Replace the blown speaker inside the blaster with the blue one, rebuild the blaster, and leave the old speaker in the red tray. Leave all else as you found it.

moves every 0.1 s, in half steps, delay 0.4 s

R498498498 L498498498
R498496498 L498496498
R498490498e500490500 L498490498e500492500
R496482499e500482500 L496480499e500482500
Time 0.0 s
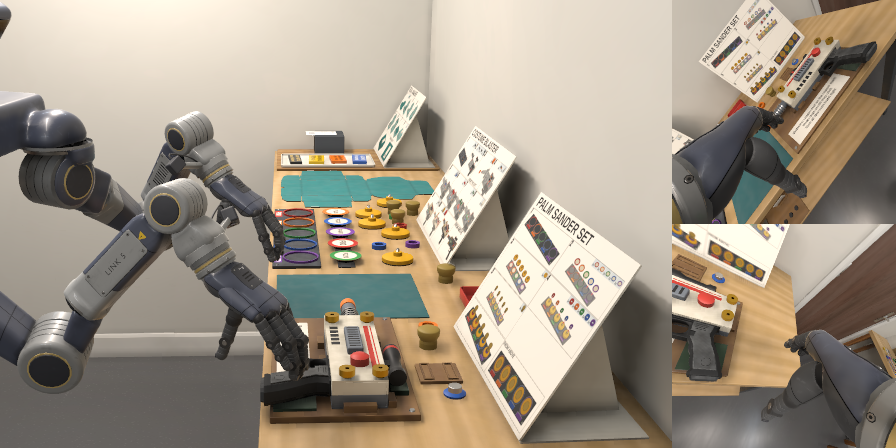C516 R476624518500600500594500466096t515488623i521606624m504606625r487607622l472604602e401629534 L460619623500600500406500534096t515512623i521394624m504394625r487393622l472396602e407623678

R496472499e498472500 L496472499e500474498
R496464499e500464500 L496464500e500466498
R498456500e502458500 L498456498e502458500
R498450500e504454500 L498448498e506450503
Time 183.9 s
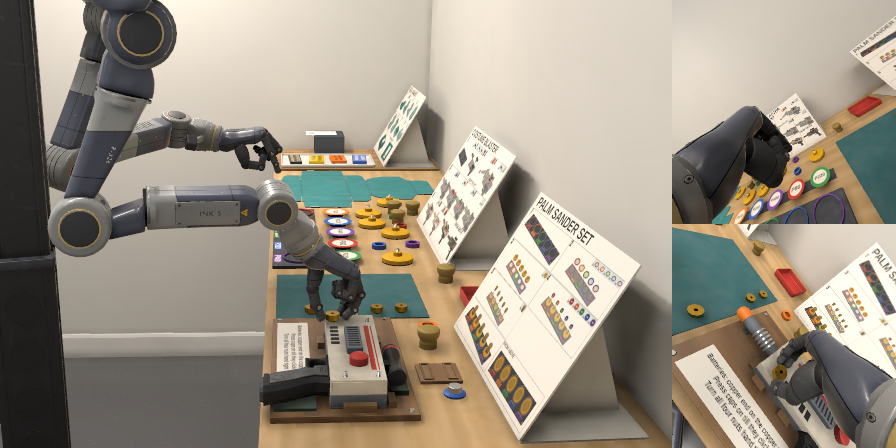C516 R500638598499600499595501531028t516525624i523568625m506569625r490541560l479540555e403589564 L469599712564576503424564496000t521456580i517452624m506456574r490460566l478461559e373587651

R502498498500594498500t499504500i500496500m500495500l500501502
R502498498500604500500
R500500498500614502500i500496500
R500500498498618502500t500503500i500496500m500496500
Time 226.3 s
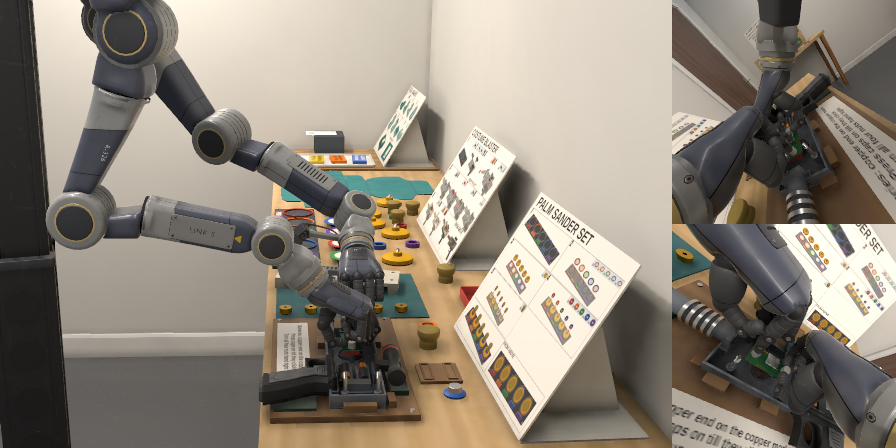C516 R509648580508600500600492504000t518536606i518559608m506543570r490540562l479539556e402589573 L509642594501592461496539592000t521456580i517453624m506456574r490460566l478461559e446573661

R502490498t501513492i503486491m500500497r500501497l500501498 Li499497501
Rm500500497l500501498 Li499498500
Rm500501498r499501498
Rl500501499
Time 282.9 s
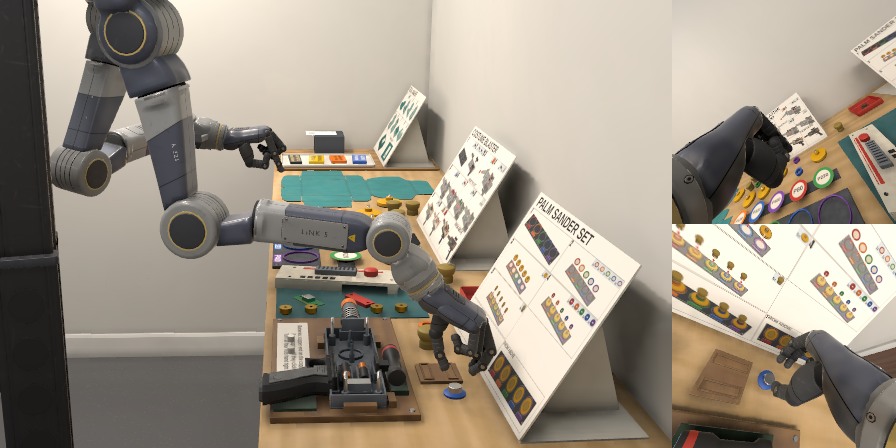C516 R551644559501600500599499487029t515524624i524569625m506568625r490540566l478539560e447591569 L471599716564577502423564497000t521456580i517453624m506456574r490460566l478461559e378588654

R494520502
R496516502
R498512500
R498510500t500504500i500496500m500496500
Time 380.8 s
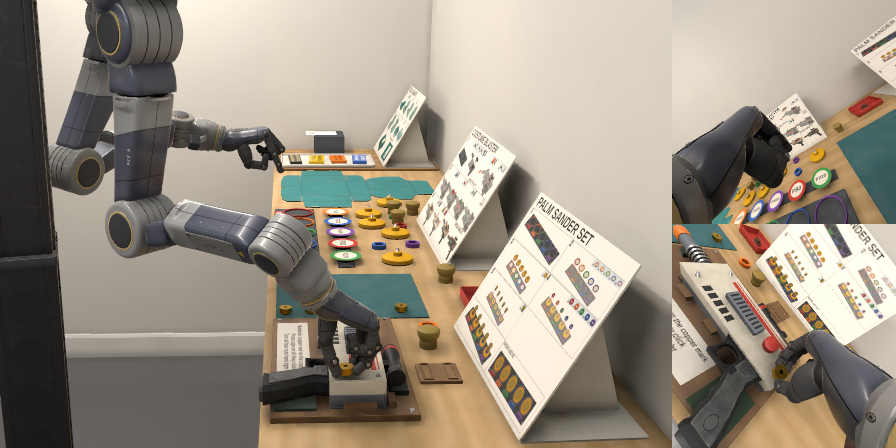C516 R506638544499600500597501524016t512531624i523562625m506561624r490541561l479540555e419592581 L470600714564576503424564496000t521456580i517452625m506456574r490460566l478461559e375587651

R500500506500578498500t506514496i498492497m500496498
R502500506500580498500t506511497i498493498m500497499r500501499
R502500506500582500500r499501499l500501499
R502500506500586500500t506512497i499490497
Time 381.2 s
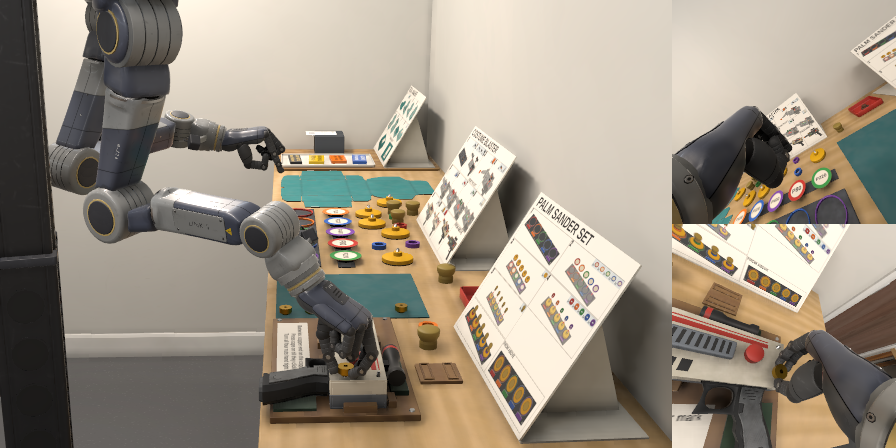C516 R506638544499600500591501459016t513531624i524563626m506561624r490540558l479540553e412590588 L470600714564576503424564496000t521456580i517452625m506456574r490460566l478461559e375587651

R502500504500590500500t503509498i499492498r500501499
R502500502498598502500t500503499i500498499m500499499r501500500
R500498502498596502500t499499500i499501500m500501500l500499501
R500498500498526502500t500498500i499502500m500503500r500499501
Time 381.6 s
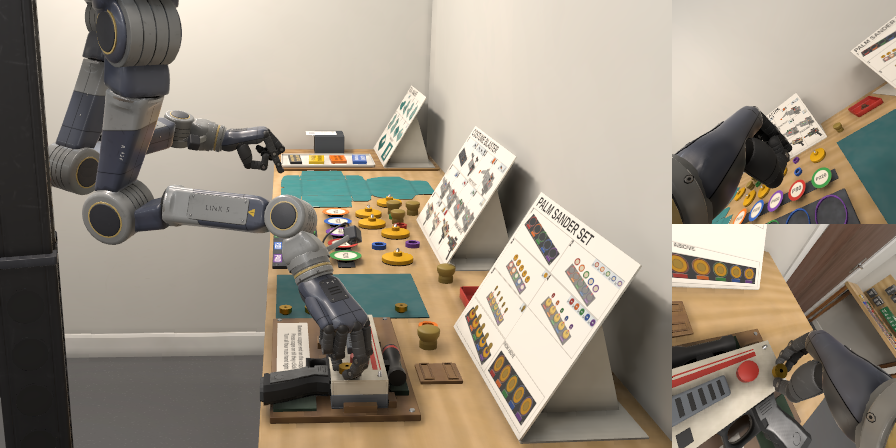C516 R506638544500600501551501414017t515531624i524564626m505562624r490542557l478541552e416592583 L470600714564576503424564496000t521456580i517452625m506456574r490460566l478461559e375587651

R500500500500444502500t500497500i499504500m500504500
R496498502502408500500t501496500i500505500m500505500
R494494502500406498500t501494500m500505501r500500502l501500502
R496496500498410498500t501496500r500499506l501498503
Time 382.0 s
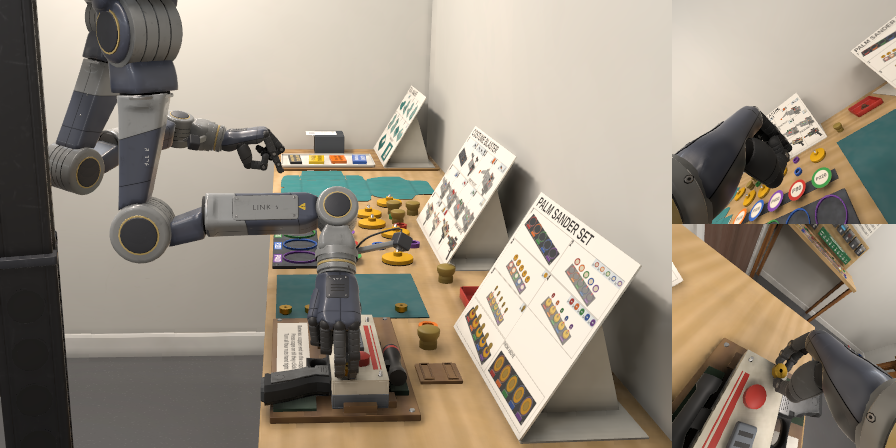C516 R506639544500600500494500400020t513529624i523565626m505563624r491542557l478541552e429593567 L470600714564577503424564496000t521456580i517452625m506456574r490460566l478461559e375587652

R500500498498414498500m501502501l501499505
R502500496498418498500r500500503
R500498496498422498500r500500502l500500503
R498498498498422498500r500500502
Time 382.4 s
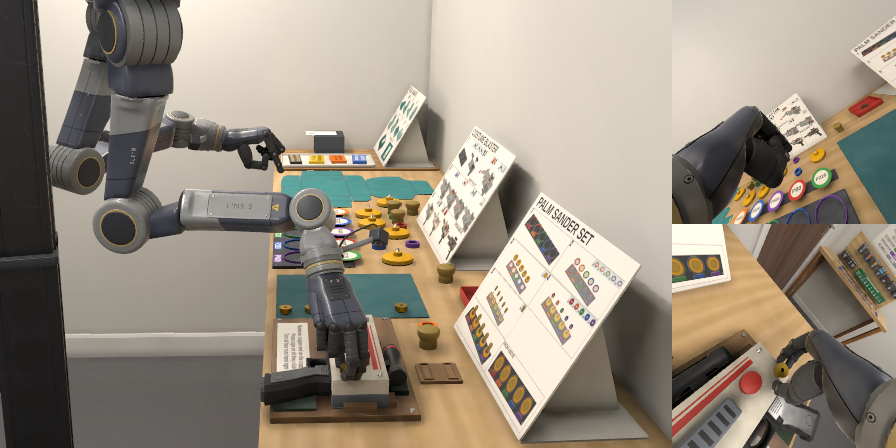C516 R505638545499600502558502418030t514524624i523570626m505569625r490541559l478540554e415591586 L470600714564576503424565496000t521456580i517452625m506456574r490460566l478461559e375587651

R498498498500420498500l500500502
R500498500500418500500r500500502
R500498500500408500500
R500500500500396500500
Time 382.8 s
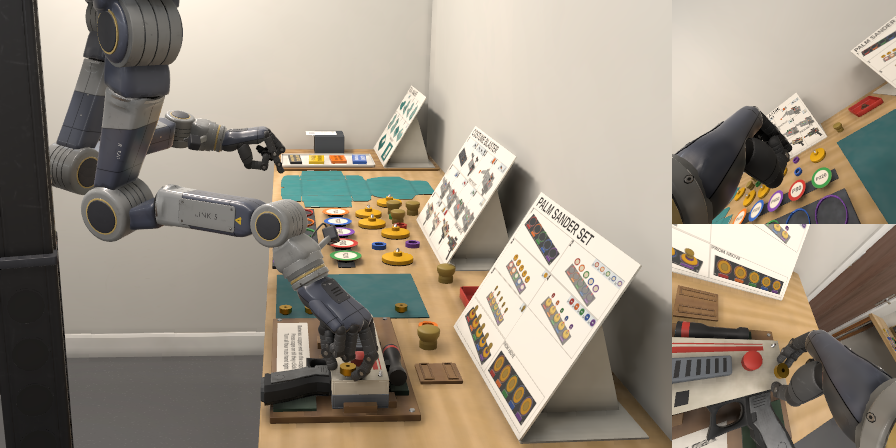C516 R506638545499600500594501466031t515524624i523570626m506569625r490540564l479539558e413590588 L470600714564576503424564496000t521456580i517452625m506456574r490460566l478461559e375587652

R500500500502388500500
R500500500502384500500t500502500i500496500m500497500
R498498500502380500500t500504500i500494500m500495500e578492408
R496498500500380502500t500504500i500494500m500495500
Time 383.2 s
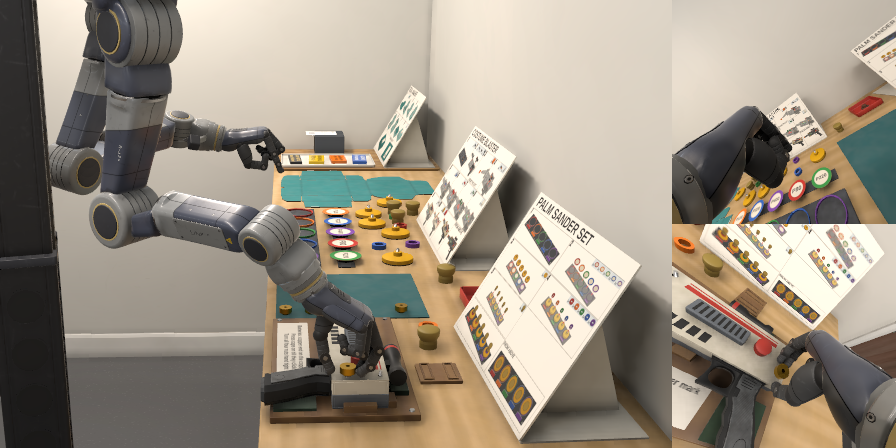C516 R506638544499600499597501523031t515524624i523570626m506569625r490540566l479539559e422593579 L470600714564576503424565496000t521456580i517452625m506456574r490460566l478461559e375587651

R494500498500382502500t500504500i500495500m500495500
R496498500500384502500t500504500
R496498498500420502500t500501500m500499500
R496498500500468502500t500507498i500496498m500498498r500500499l500500499
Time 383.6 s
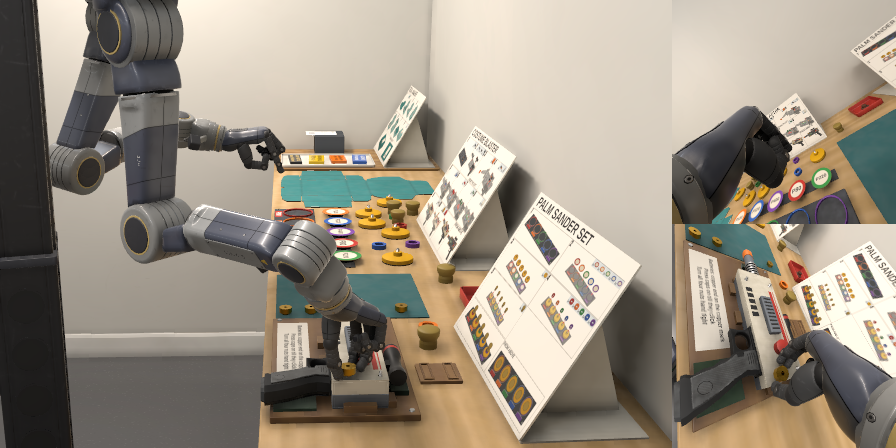C516 R506638544501600500534500594023t515527624i523565626m506565625r490540566l479539559e439592560 L470600714564576503424564496000t521456580i517452625m506456574r490460566l478461559e375587652

Rt501513496i499492497m499494497r500500497l501500497
Rt502519494i499490496m499491496
Rr500500497
Rt502518494i498491497m500492497r500500497l500500498
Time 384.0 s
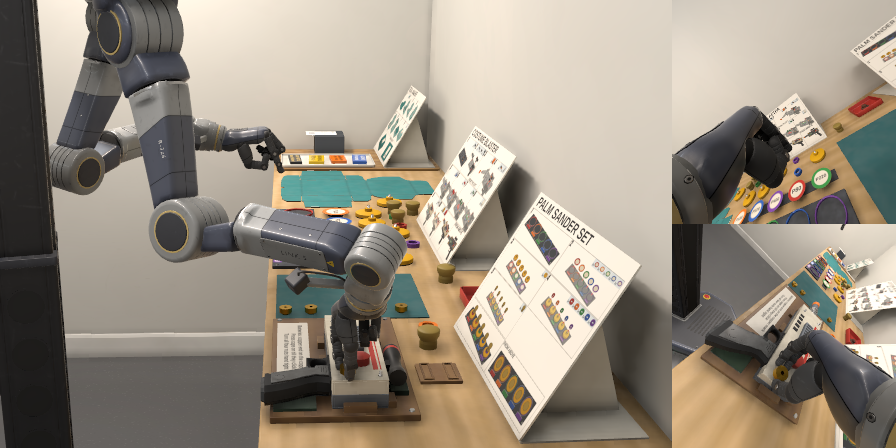C516 R506638544500600500476500597020t515528624i524562626m506563625r490540566l479539559e449587551 L470600714564577503424564497000t521456580i517452625m506456574r490460566l478461559e375587651

Rl500500498
R498496504r500500497l500501498
Rr500500497l501501498
hold
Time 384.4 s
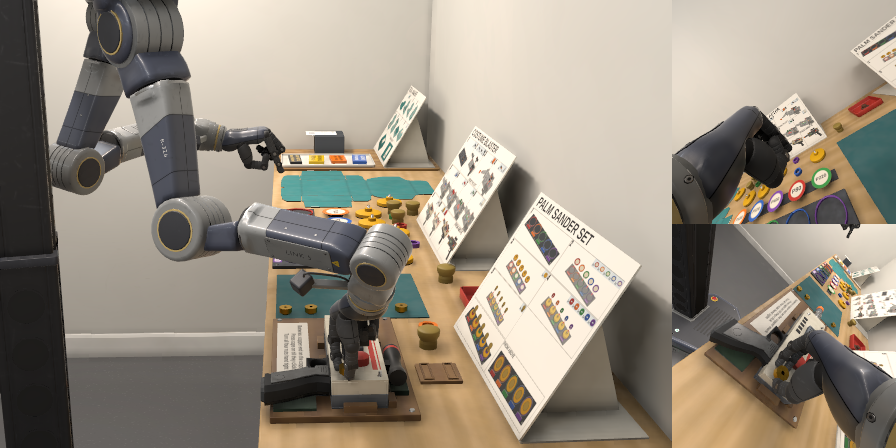C516 R506638544500600500477500597016t515530624i524560625m506561624r491540562l479539556e449587551 L470599714564576503424564497000t521456580i517452625m506456574r490460566l478461559e375587651

Rt502518494r499501498l500501498
hold
R498496502500518500500
R498496504500564498500r500501499l500501499
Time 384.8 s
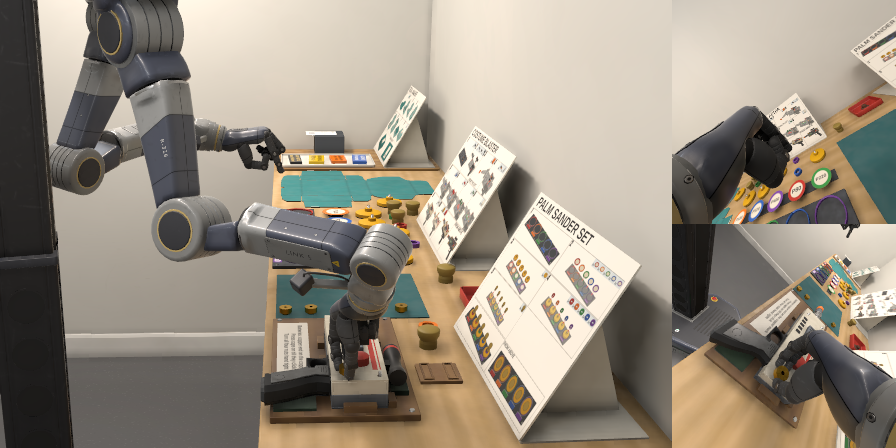C516 R506638544500600500477500597016t515530624i523560625m506561624r491540558l479540553e449587551 L470600714564576503424564497000t521456580i517452625m506456574r490460566l478461559e375587651

R496496504500602498500
R496496502500618500500
R496496502500620500500r500501499l500500499
R496496502498620500500
R496496502498620500500
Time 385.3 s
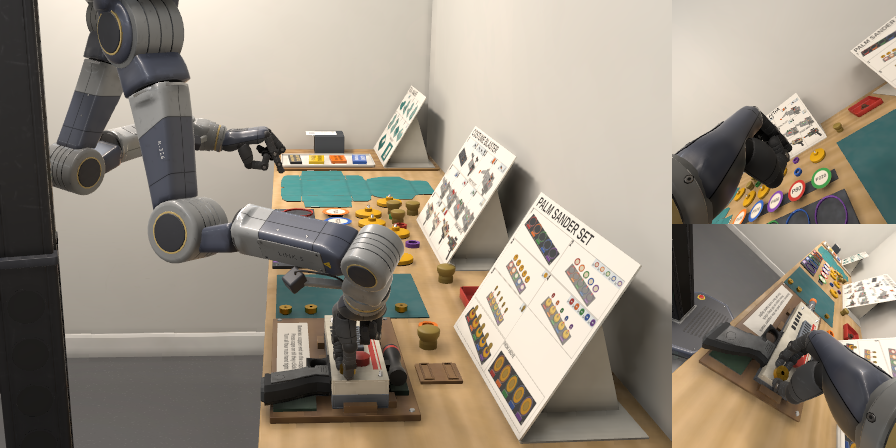C516 R506638544500600500508500600016t515530624i523560625m506561624r490541557l478542552e441591558 L470600713564577503424564497000t521456580i517452625m506456574r490460566l478461559e375587651

R496496500500620500500
R496496500500614498500e432486572
R498496500498600498500
R498496502498588498500
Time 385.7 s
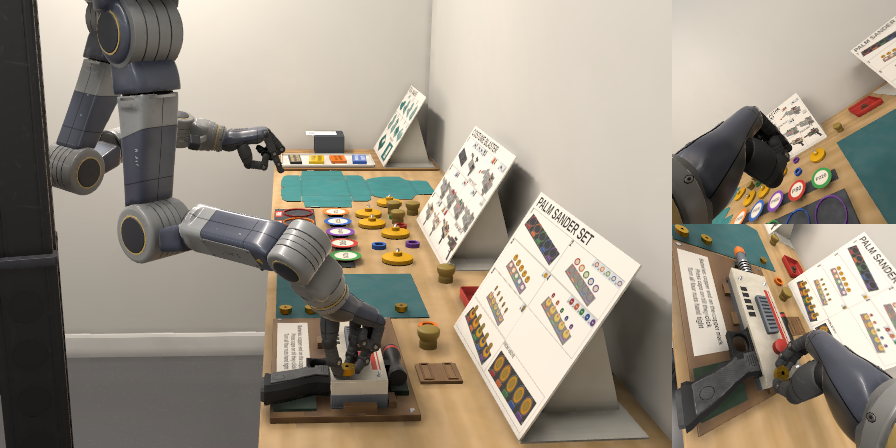C516 R506638545499600500583501556016t515530624i523560625m506561625r490542556l478542551e425593576 L470600714564576503424564496000t521456580i517452625m506456574r490460566l478461559e375587651

R500496502498582500500
R500496502500580500500e494494516
R498496502498580500500
R498498502498582500500
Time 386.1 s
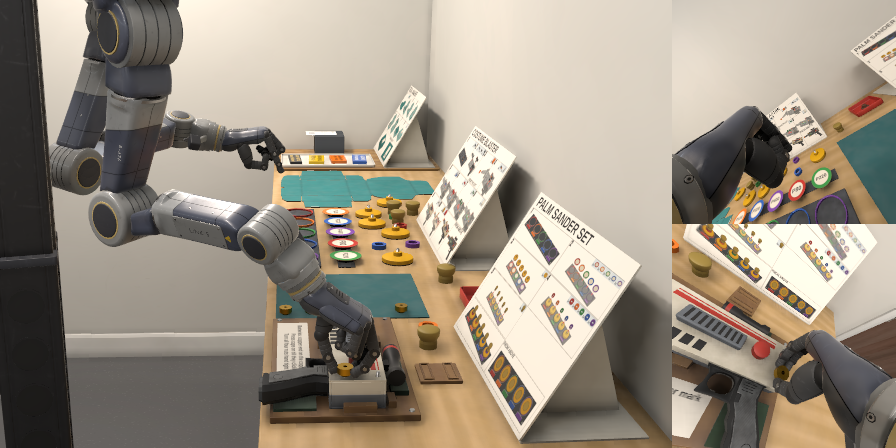C516 R506638545499600501598501479016t514530624i523561625m506562625r490542556l478542551e413590588 L470600714564576503424564496000t521456580i517452625m506456574r490460566l478461559e375587652

R500496502500584500500
R500496502500588500500t503515496r500501500
R498498504500592500500t502507499i499496499m500496499
R498498502498598500500t500499500i500501500m500501500r500499500
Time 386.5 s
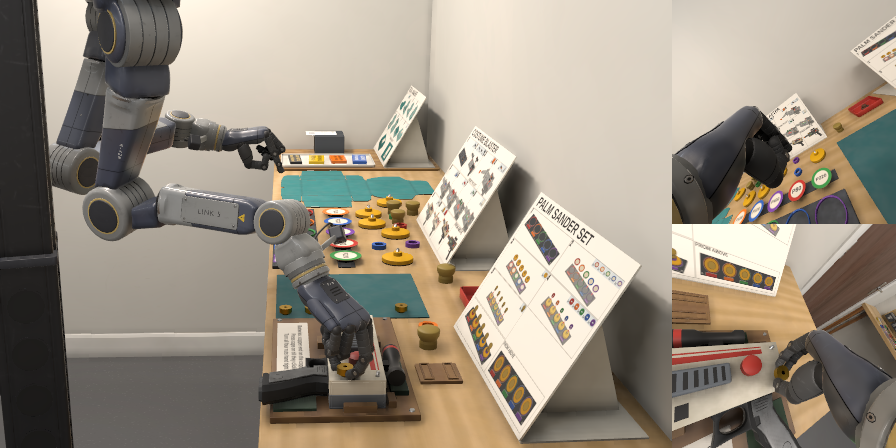C516 R506639545499600501562501422016t514531623i523561625m506563625r490542556l478542551e414590588 L470600714564576503424564496000t521456580i517452625m506456574r490460566l478461559e375587651

R498496502498564502500t500498500i500501500m500501500r500499500
R498498502500484502500t500497500i500502500m500502500
R496498504502422502500t500496500i500503500m500503500
R494496504500404500500t500496500i500506500m500505500r500499502l500499501
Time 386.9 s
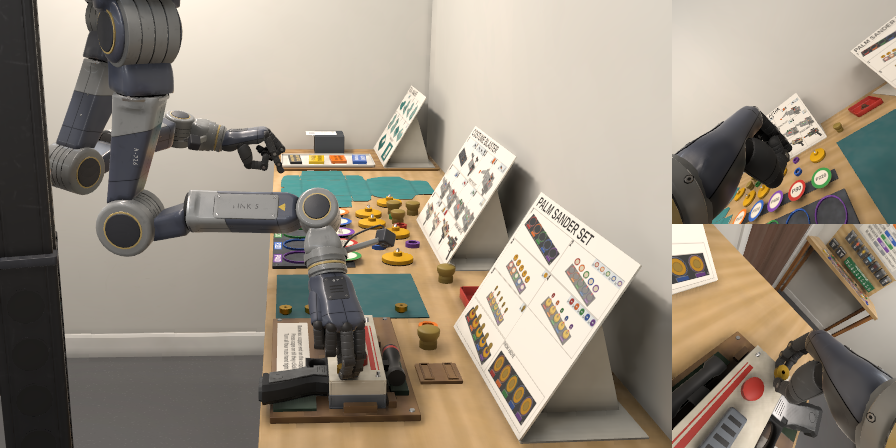C516 R506638544501600501498501400018t514531624i524562625m506564625r490543556l478542551e427593568 L470600714564576503424564497000t521456580i517452625m506456574r490460566l478461559e375587651

R496496502498406498500t501496500i500506499m500504499r500499506l501498505
R498498498498410498500i500505500r500499505l500499504
R500498496498414498500i500502500m501501500l500499503
R500498494498418498500i500500501r500500502l501498503
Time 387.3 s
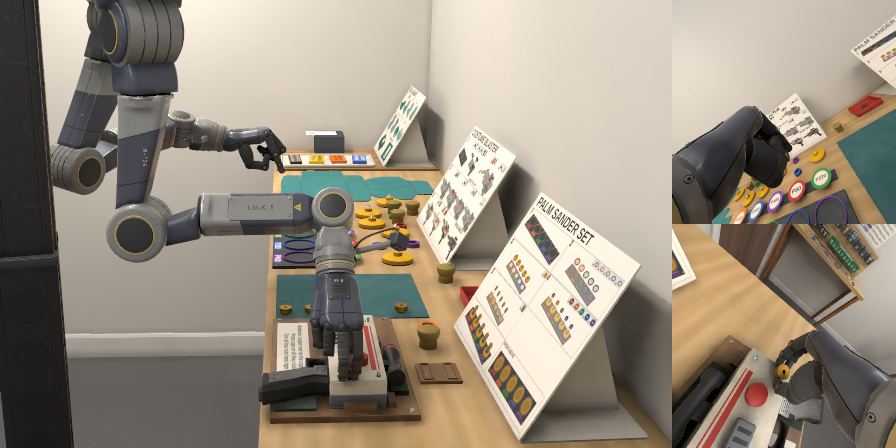C516 R506639545499600502526502403025t514527624i524565625m506567626r490542556l478542551e419592581 L470600714564576503424564497000t521456580i517452625m506456574r490460566l478461559e375587651

R498500494498420498500i500499500m500499500r500500502l501498503
R498498496498420498500t500500501m500499500
R498498500500418498500r500500502l500500502
R498498500500410500500r500500502
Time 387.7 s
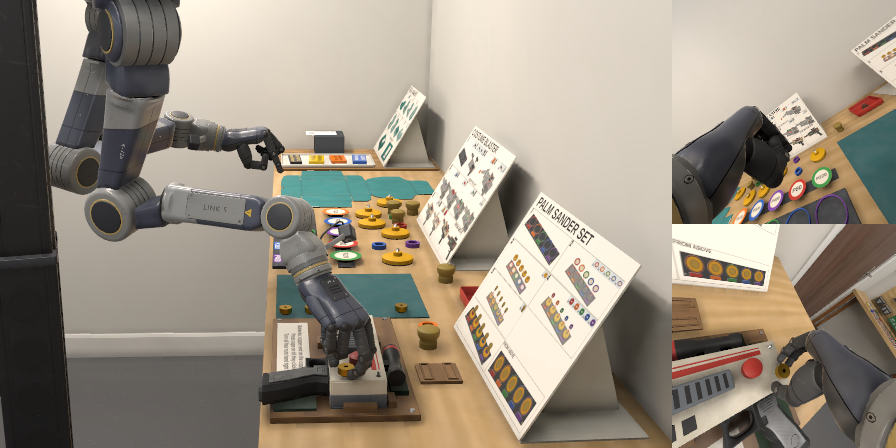C516 R506638545499600501580501440032t515524624i524571625m506571625r490541561l478540555e413590590 L470600714564576503424564496000t521456580i517452625m506456574r490460566l478461559e375587652

R500500500500396500500
R502500500502388500500r500500502l500501501
R500498500502382500500
R498498500500380500500t500506500i500495500m500495500e576496408
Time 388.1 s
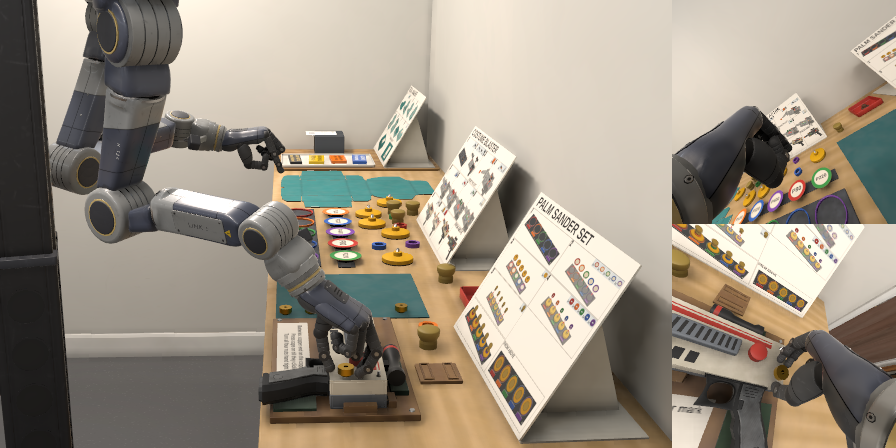C516 R505638545499600500600501506031t515524625i524570625m506570625r490540564l479538558e417592584 L470600714564576503424565496000t521456580i517452625m506456574r490460566l478461559e375587651

R498498500500380500500
R494500498500380502500t500501499m500495500
R496498502500380502500t500502499i500498500m500498500
R496498500500434502500t500507498m500499499r500500499
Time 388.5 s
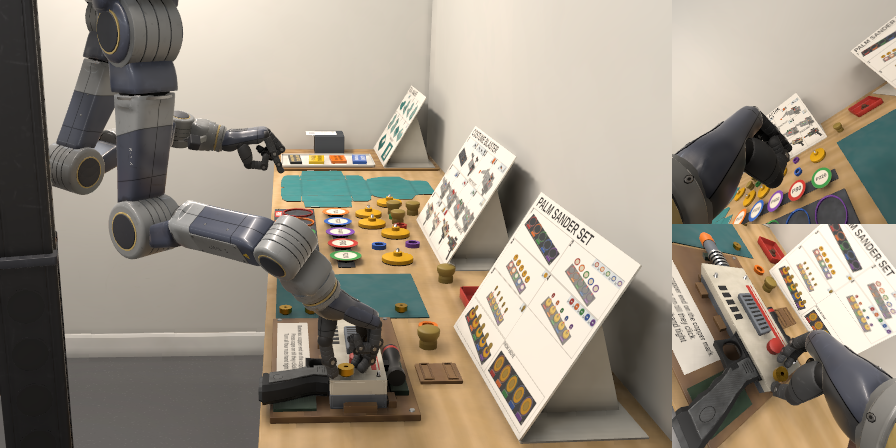C516 R506638545501600500568500573031t515524625i524570625m506570625r490540566l479539559e433593567 L470600714564576503424564496000t521456580i517452625m506456574r490460566l478461559e375587651

R496498500500530502500t500515497i499496499m500496498r500500497l500500498
R494500502500596502500t501520494i499493497m499493497l501500497
R494498502500618502500t502520494i499493498r500500497
R494498504500620500500t504519494i499493498m500493498r500500497l501501497
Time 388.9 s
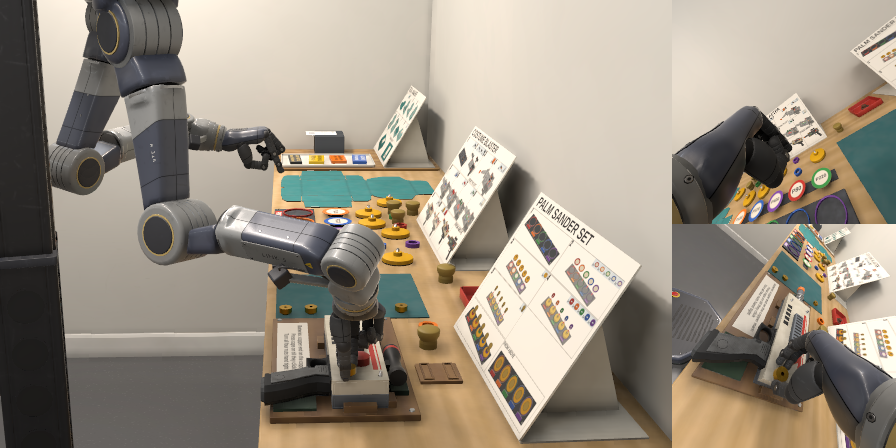C516 R506638545501600500490500599023t516527624i524565625m506564625r490540566l479539560e446588552 L470600714564576503424564497000t521456580i517452625m506456574r490460566l478461559e375587651

R494500504500620500500
R496500504500620500500r499500497l500500498
R496500504500618500500i499492498r499500497l500500498
R496498504500608500500m499492497l500500498e436486572
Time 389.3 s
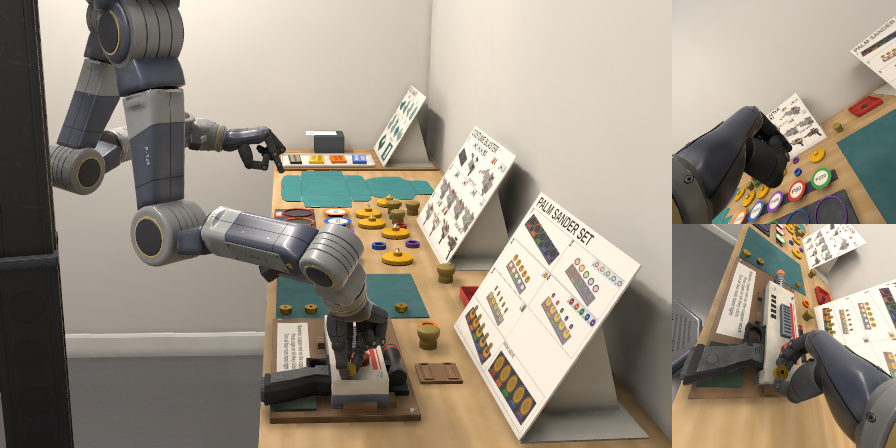C516 R506638544500600500563500578017t513532624i524563625m506563624r491540562l479539556e433593567 L470599713564576503424564497000t521456580i517452625m506456574r490460566l478461559e375587651

R496500504500596500500r500501497l500501498
R498500504500588500500
R498500504498582500500
R498500502498580500500t505517495i498491497r500501499l500501499e494494518
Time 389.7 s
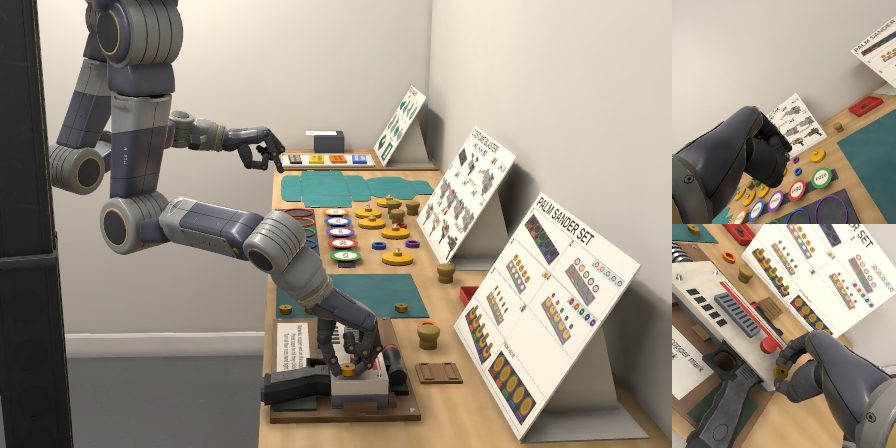C516 R506638544499600500599501512016t513532624i524564625m507563625r490540559l479540554e417592584 L470600714564576503424564496000t521456580i517452625m506456574r490460566l478461559e375587651

R500500502500580500500
R500500504500582500500
R500500504500586500500r500501499l500501499
R500500502500590500500t503514495i499491497m500493497l500500499
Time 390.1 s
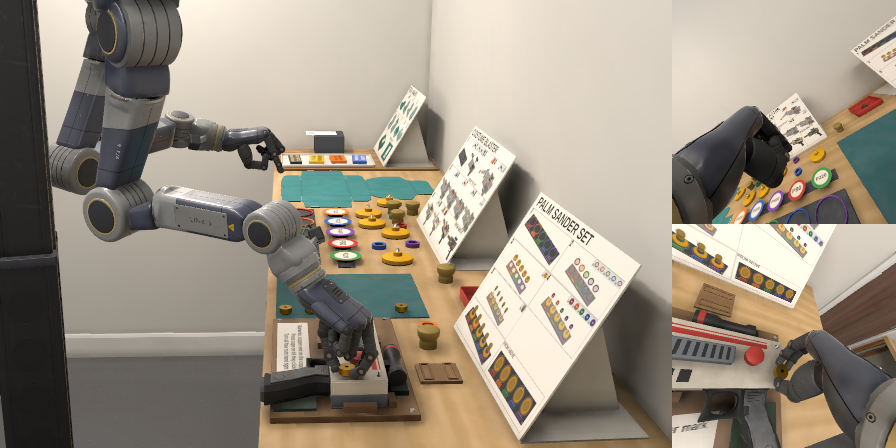C516 R506638545499600500586501450016t514533624i524564625m506563625r490541557l478541552e413590590 L470600714564576503424564496000t521456580i517452625m506456574r490460566l478461559e375587651

R500500502500594500500t501506498i500496499m500497499
R498500500498600500500t500499500i500501500m500501500r500499501l500499501
Rt500498500i500502500m500502500l500500501
R498500500500478502500t500497500i499503500m500503500
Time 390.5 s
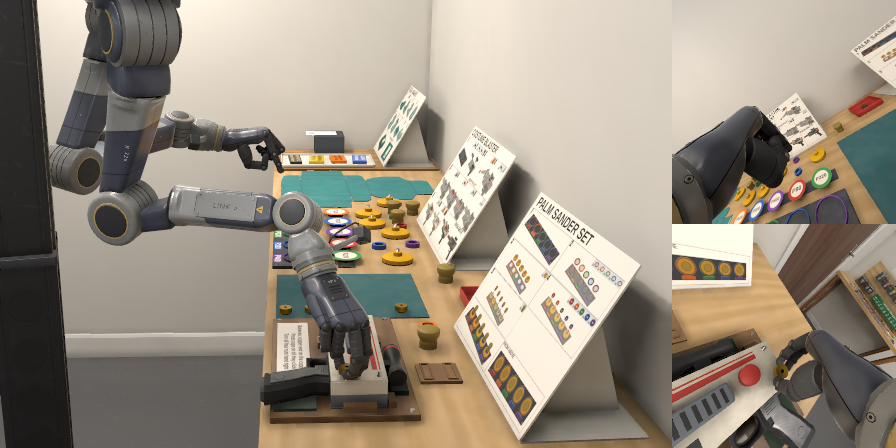C516 R506638545500600501540501409016t515533624i523565625m506563624r490542556l478542551e419592581 L470600714564576503424564496000t521456580i517452625m506456574r490460566l478461559e375587651

R498498502500422500500t500496500i500504500m500504500
R496494502498408498500t500494500m500505500r500500502l501499502
R496494500498410498500t500494500m500504500r500498503l501499503
R498498498498412498500r500499506l501498506
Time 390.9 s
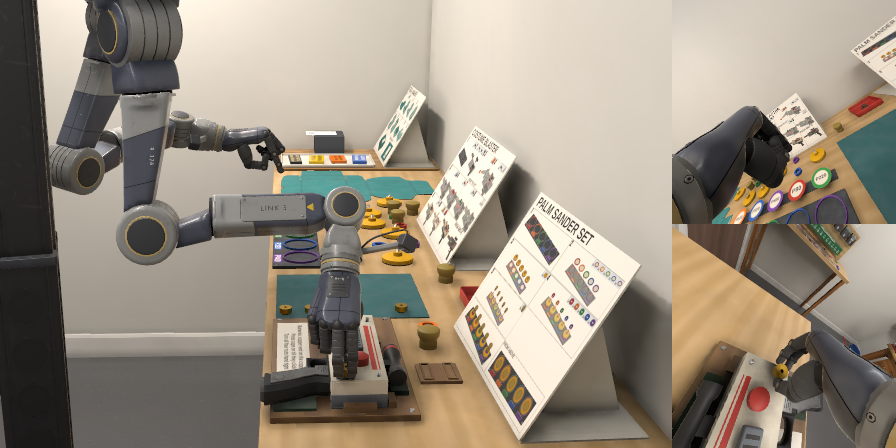C516 R506639545500600501501501400021t515530624i524567625m506565625r490541557l478542552e427593568 L471600714564577503423564497000t521456580i517452625m506456574r490460566l478461559e375587652

R500500496498416498500r500499504
R500498496498420498500r500499503l500500503
R498498496498420498500r500500502l500500502
R498498498500420498500r500500502
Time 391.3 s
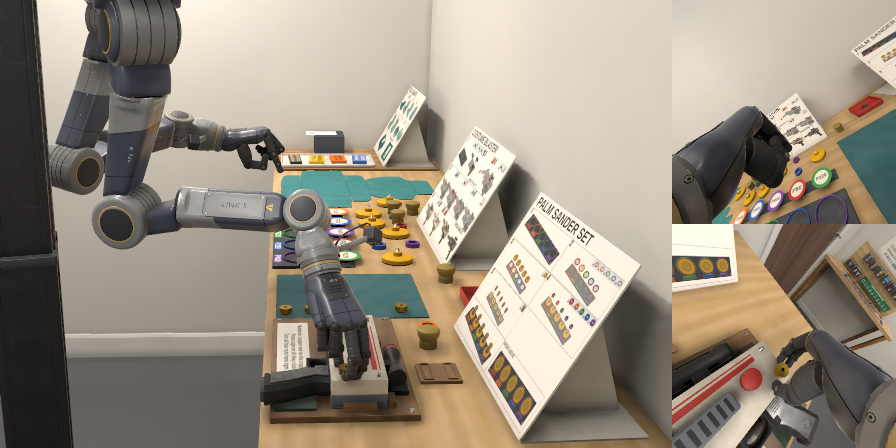C516 R506638545499600501563502423031t515524624i524570625m506570625r490540560l478540555e415590589 L470600714564576503424565496000t521456580i517452625m506456574r490460566l478461559e375587651

R498498500500418500500
R498498500500410500500r500500502
R500500500500398500500
R502498500502388498500
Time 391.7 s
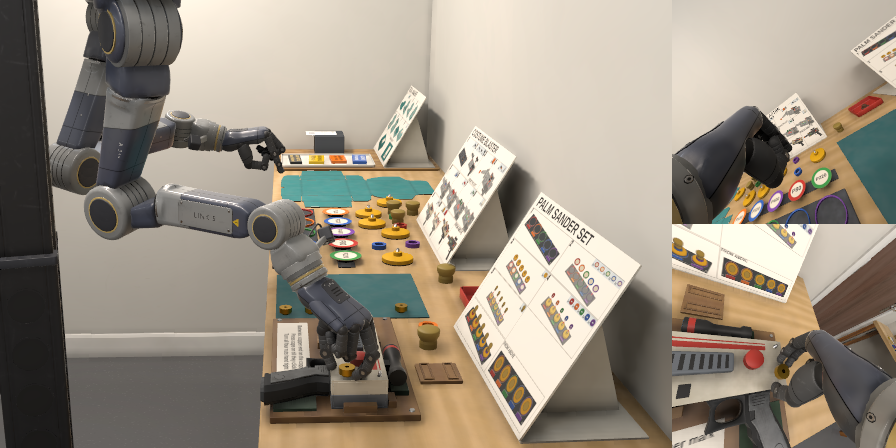C516 R506639545499600500594501465032t515523624i524570625m506570625r490540564l478540558e414590589 L470600714564576503424564496000t521456580i517452625m506456574r490460566l478461559e375587652

R500498500502382500500
R498498500500382500500t500504500i500496500m501496500
R498500500500380500500e574486404
R496500500500380502500i500496500
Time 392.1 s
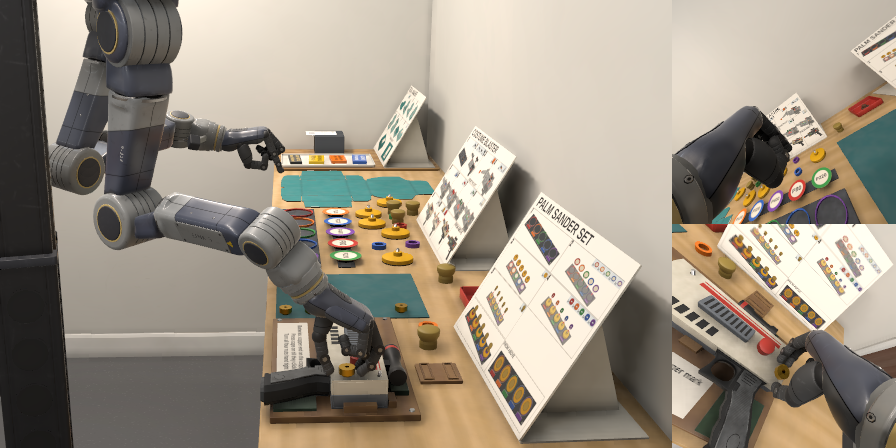C516 R506638545500600499594501535032t515523624i524570625m506570625r490540566l478540559e424593577 L470600714564576503424564496000t521456580i517452625m506456574r490460566l478461559e375587652

R494498498500382502500t500498500i500495500m500496500
R496498502500404502500m500497501
R496498500500450502500
Rt501506500m499500500
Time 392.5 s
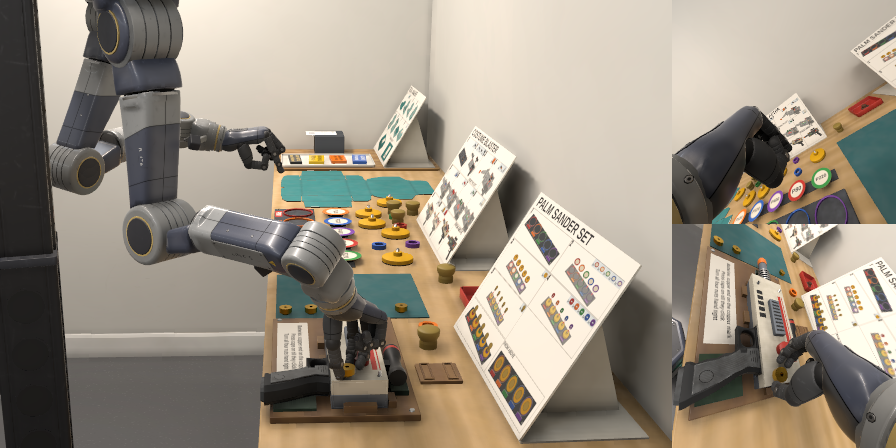C516 R506638545501600499531500595026t515526624i524566625m506567624r490540566l478540559e440591557 L470600714564576503424564496000t521456580i517452625m506456574r490460566l478461559e375587652

R496498500t500502500m500499500
Rt500505500
R498500500500506500500i500499500m500499500
R498500502500546500500t501510498i499495499m500496498r500501498l501500499
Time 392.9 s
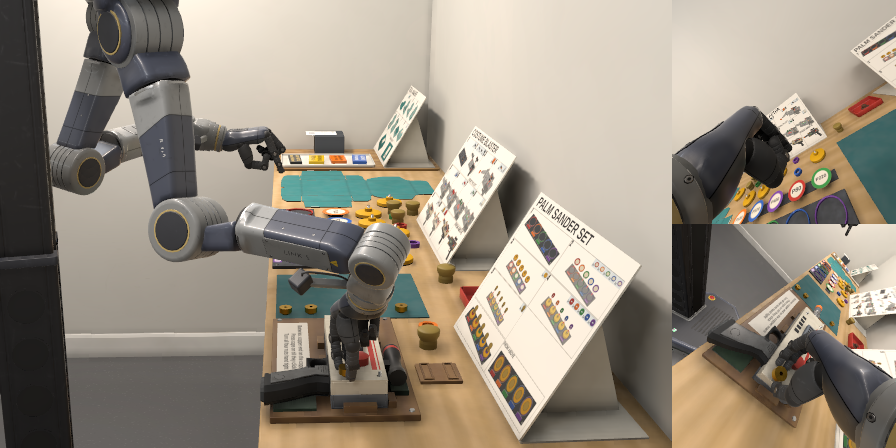C516 R506638545500600500476500597024t515524624i524562625m506563625r490540566l478540559e448587550 L470600714564577503424564497000t521456580i517452625m506456574r490460566l478461559e375587651

R498500502500592500500t502517495i499492497m500492496r500500497l501500497
R496500502500614500500t502519494i498491497
R496498502498618500500t503519494i498490497m499492497r500500497
R496498502498618500500r500500497l500500498
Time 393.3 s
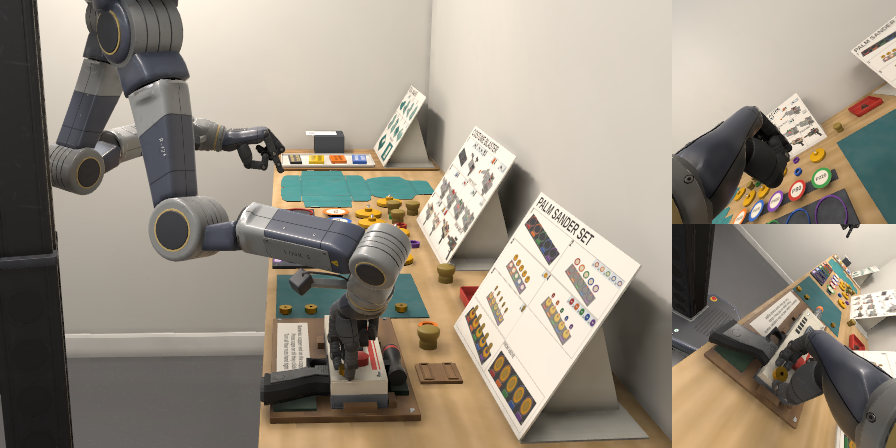C516 R506638545500600500482500598020t515527624i524562625m506563625r490540566l478540559e446588552 L470600714564576503424564496000t521456580i517452625m506456574r490460566l478461559e375587651

R496498502500620500500l500500498
R496498500500618500500m500492497r500500497l500501498
R496500500498614498500
R498498502498602498500t505517495r500501497l500501498e444484568
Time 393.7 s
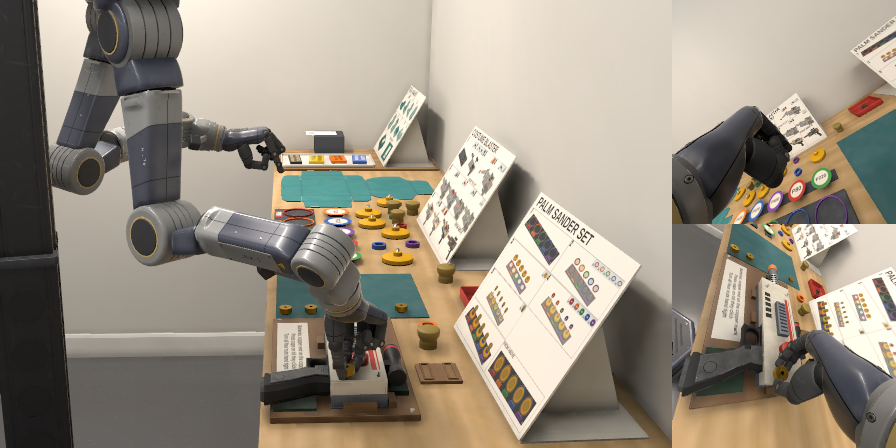C516 R506639545499600500570501571016t513530623i523560625m506561624r490540562l479540556e431593569 L470600714564576503424564496000t521456580i517452625m506456574r490460566l478461559e375587651

R498498502498590500500
R498500502500584500500
R498500504500580500500t503515495r499501499l500501498
R498500504498580500500t503515496i499491497m500493498r499501499e498496516
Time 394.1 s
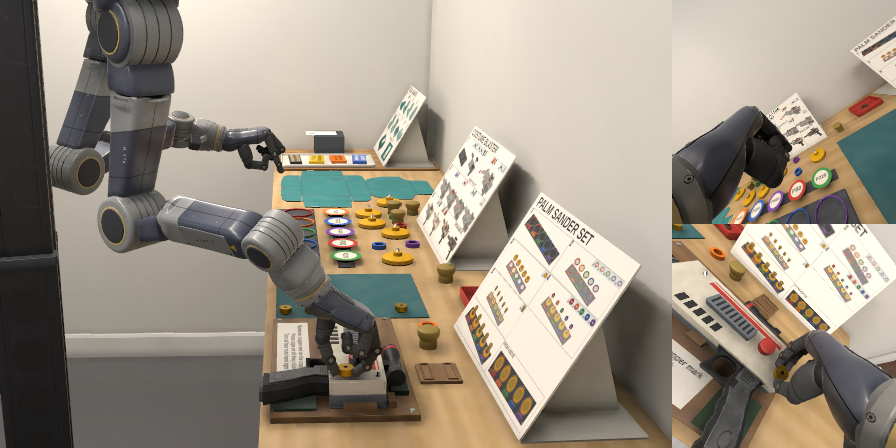C516 R506639544499600500600501504016t514530623i523560625m506561624r491540559l479541554e416591586 L470600714564576503424564496000t521456580i517452625m506456574r490460566l478461559e375587651

R498500504498580500500t503514496
R500500504500582500500r500501499
R500500504500586500500t503512497
R500500506500590500500t502508498i499495498m500495498
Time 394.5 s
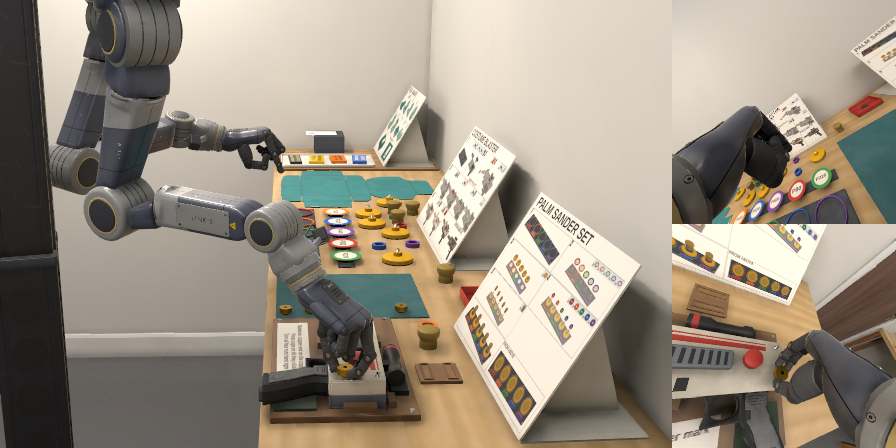C516 R506639544499600501583501444016t514530624i524561625m506561624r490541557l478541552e413590591 L470600714564576503424564496000t521456580i517452625m506456574r490460566l478461559e375587651

R500502504500594502500t501502500i500499500m500499500
R498502502500592502500t500499500i500501500m500501500r500499500
R496500502500532502500t500497500i500502500m500502500
R498500504500456502500t501496500i499503500m500503500
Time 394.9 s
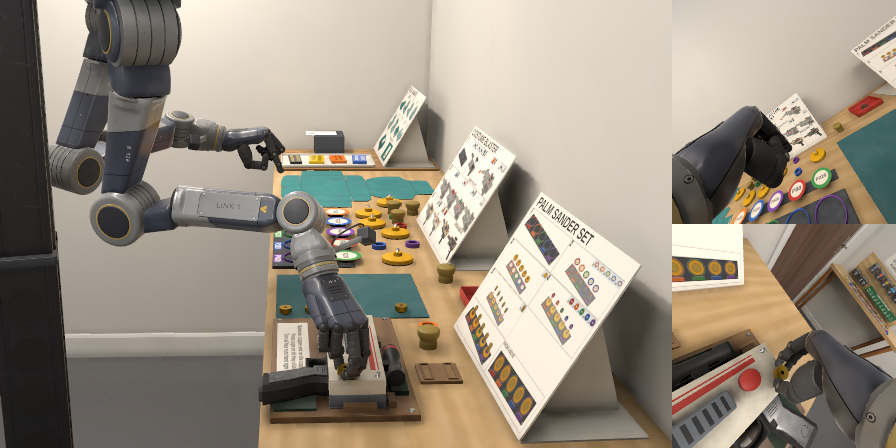C516 R506638544501600501525500403016t514531624i525561625m506562625r490542556l478542551e420593579 L470600714564576503424564496000t521456580i517452625m506456574r490460566l478461559e375587651

R496498504500416502500t501495500i500507500m500506500r500500501l500500501
R496496504500408500500t501495500i499507499m500507500r500499504l500498504
R498496502498410500500t501497501i499505500m501505500l500499503
R498498498498412498500i499502500m501502500r500499507l501498505
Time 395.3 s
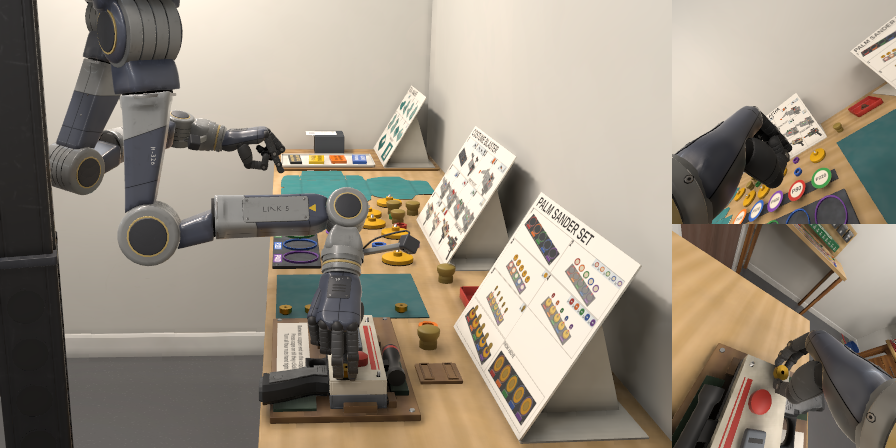C516 R506639544500600501496501400020t514529624i525563626m506564625r490541556l478542551e426593569 L471600714564577503424564497000t521456580i517452625m506456574r490460566l478461559e375587652

R500500494498416498500m501500500l500500503
R500500494498420498500i500499500m500499500l500500503
R498500498498420498500r500500502l500500502
R498498498500418498500
